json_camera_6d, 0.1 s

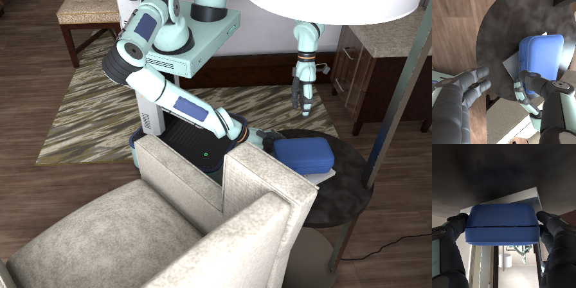R 238 47 1298, 81 42 42, 1 -72 70, 135, tips 0 -81 177, 15 74 179, -15 78 178. L 321 -136 1346, 3 89 45, 5 45 -89, 59, tips 0 42 177, 15 -39 178, -15 -39 178. Camera 1558, -1 -74 -67
{"right": {"position": [0.238, 0.047, 1.298], "rotation": [-0.591, 0.557, 0.584, 0.013, -0.717, 0.697], "gripper": 0.135, "thumb": [0.000, -0.081, 0.177], "index": [0.015, 0.074, 0.179], "middle": [-0.015, 0.078, 0.178]}, "left": {"position": [0.321, -0.136, 1.346], "rotation": [0.998, -0.047, 0.036, 0.053, 0.447, -0.893], "gripper": 0.059, "thumb": [0.000, 0.042, 0.177], "index": [0.015, -0.039, 0.178], "middle": [-0.015, -0.039, 0.178]}}

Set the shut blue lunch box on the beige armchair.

{"right": {"position": [0.242, 0.041, 1.292], "rotation": [-0.644, 0.547, 0.536, -0.006, -0.704, 0.711], "gripper": 0.152, "thumb": [0.000, -0.090, 0.176], "index": [0.015, 0.087, 0.178], "middle": [-0.015, 0.088, 0.178]}, "left": {"position": [0.330, -0.183, 1.370], "rotation": [0.998, -0.044, 0.038, 0.054, 0.454, -0.889], "gripper": 0.059, "thumb": [0.000, 0.041, 0.177], "index": [0.015, -0.039, 0.178], "middle": [-0.015, -0.039, 0.178]}}
